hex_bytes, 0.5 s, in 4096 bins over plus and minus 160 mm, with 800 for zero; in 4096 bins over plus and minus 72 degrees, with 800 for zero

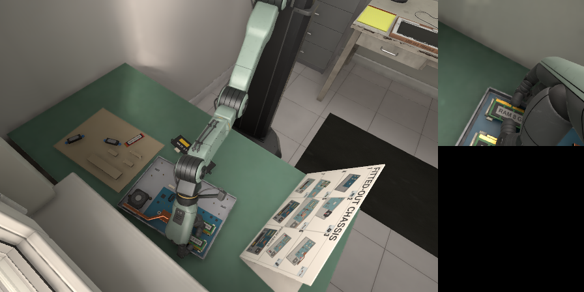R -19 825 194, 27 96 -11, -51 4 -86, 13, tips 23 34 129, 23 77 131, 8 54 75, -14 52 67. Base. Camera 836, 6 82 56, 100 -7 0

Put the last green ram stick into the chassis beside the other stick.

80480580B800800800E167FA7B68247F7864820800800800800800800800800800
